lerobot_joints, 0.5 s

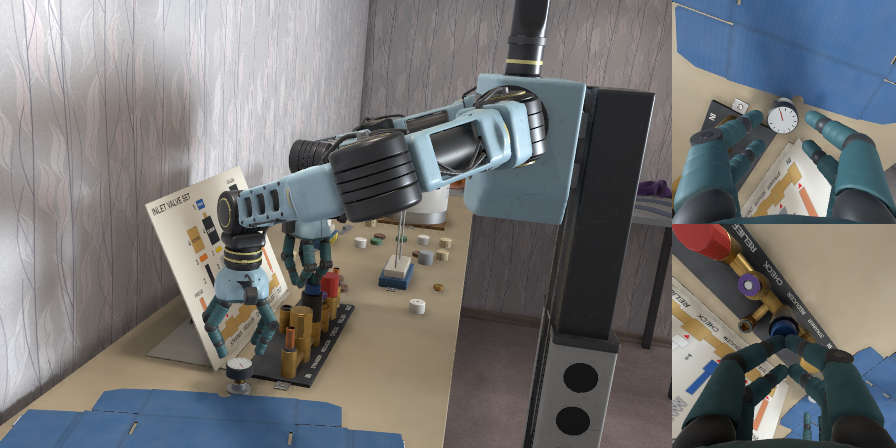R joints 70 -2 -86 82 -111 91 123, 394 99 944, 0 0 -100, -76 64 0, 0, tips 18 -5 130, 19 8 130, -19 12 130, -19 -3 129. L joints 74 61 -98 102 -103 70 74, 449 285 885, 0 0 -100, 87 49 0, 42, tips 19 29 131, 19 -29 131, -19 -29 131, -19 29 131. Torso joints 772. Base. Camera 112 1200 1348, 20 -95 -25, -97 -22 7
{"right_j1.pos": 69.9, "right_j2.pos": -1.5, "right_j3.pos": -86.2, "right_j4.pos": 82.2, "right_j5.pos": -110.7, "right_j6.pos": 91.2, "right_j7.pos": 122.9, "right_grip.pos": 0, "right_thumb_x.pos": 18.2, "right_thumb_y.pos": -5.2, "right_thumb_z.pos": 130.2, "right_index_x.pos": 18.6, "right_index_y.pos": 7.7, "right_index_z.pos": 130.2, "right_middle_x.pos": -18.6, "right_middle_y.pos": 12.0, "right_middle_z.pos": 129.7, "right_ring_x.pos": -18.6, "right_ring_y.pos": -2.7, "right_ring_z.pos": 129.2, "left_j1.pos": 74.2, "left_j2.pos": 60.7, "left_j3.pos": -97.9, "left_j4.pos": 101.8, "left_j5.pos": -102.9, "left_j6.pos": 70.4, "left_j7.pos": 73.6, "left_grip.pos": 38, "left_thumb_x.pos": 18.6, "left_thumb_y.pos": 29.3, "left_thumb_z.pos": 131.3, "left_index_x.pos": 18.6, "left_index_y.pos": -29.4, "left_index_z.pos": 131.3, "left_middle_x.pos": -18.6, "left_middle_y.pos": -29.3, "left_middle_z.pos": 131.3, "left_ring_x.pos": -18.6, "left_ring_y.pos": 29.1, "left_ring_z.pos": 130.9, "t1.pos": 772.3, "forward.pos": 0.0, "left.pos": 0.0, "turn_left.pos": 0.0}

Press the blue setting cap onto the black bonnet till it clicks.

{"right_j1.pos": 68.7, "right_j2.pos": -1.8, "right_j3.pos": -87.4, "right_j4.pos": 80.6, "right_j5.pos": -111.7, "right_j6.pos": 89.5, "right_j7.pos": 122.1, "right_grip.pos": 0, "right_thumb_x.pos": 18.1, "right_thumb_y.pos": 13.7, "right_thumb_z.pos": 114.0, "right_index_x.pos": 18.6, "right_index_y.pos": -17.7, "right_index_z.pos": 102.9, "right_middle_x.pos": -18.6, "right_middle_y.pos": -13.6, "right_middle_z.pos": 105.4, "right_ring_x.pos": -18.6, "right_ring_y.pos": 18.8, "right_ring_z.pos": 103.5, "left_j1.pos": 74.2, "left_j2.pos": 60.3, "left_j3.pos": -97.9, "left_j4.pos": 101.1, "left_j5.pos": -102.6, "left_j6.pos": 70.5, "left_j7.pos": 73.2, "left_grip.pos": 38, "left_thumb_x.pos": 18.6, "left_thumb_y.pos": 29.2, "left_thumb_z.pos": 131.4, "left_index_x.pos": 18.6, "left_index_y.pos": -29.7, "left_index_z.pos": 131.4, "left_middle_x.pos": -18.6, "left_middle_y.pos": -29.7, "left_middle_z.pos": 131.3, "left_ring_x.pos": -18.6, "left_ring_y.pos": 29.0, "left_ring_z.pos": 131.4, "t1.pos": 771.3, "forward.pos": 0.0, "left.pos": 0.0, "turn_left.pos": 0.0}
